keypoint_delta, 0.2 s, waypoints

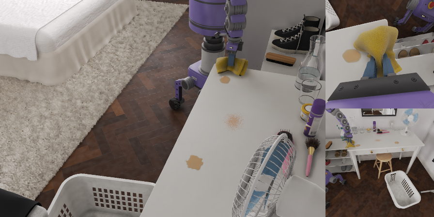R 312 870 1406, 0 100 1, 37 -1 93, 20. Base. Camera 1678, -3 64 77, 100 4 0

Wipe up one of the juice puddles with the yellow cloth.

R493513480502499507495500490 B500500500
